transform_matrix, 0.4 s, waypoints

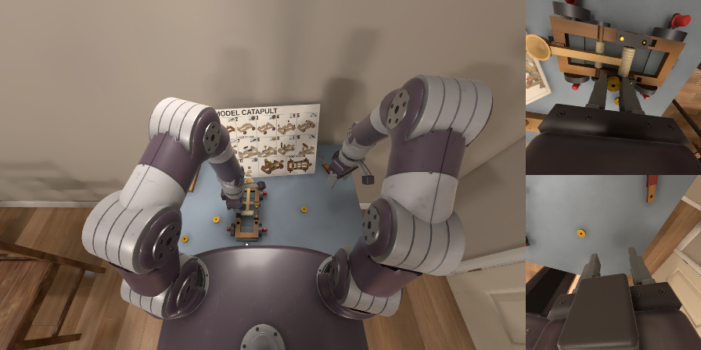R 395 -260 171, 0 1 -100, 52 -85 -1, 53. L 339 92 74, 1 0 -100, -100 3 0, 25. Base. Head 0 57. Camera 12 -1 803, 54 0 -84, 0 -100 0
right matrix: 0.852 0.523 -0.004 0.395 0.523 -0.852 0.006 -0.260 0.000 -0.007 -1.000 0.171; gripper: 0.053
left matrix: -0.029 -1.000 0.005 0.339 -1.000 0.029 0.004 0.092 -0.004 -0.005 -1.000 0.074; gripper: 0.025
base: 0.000 0.000 0.000
head: 0.000 1.001

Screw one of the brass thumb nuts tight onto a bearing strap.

right matrix: 0.851 0.526 -0.004 0.395 0.526 -0.851 0.006 -0.259 0.000 -0.007 -1.000 0.172
left matrix: -0.826 -0.564 0.000 0.339 -0.564 0.826 0.006 0.092 -0.003 0.005 -1.000 0.074; gripper: 0.000
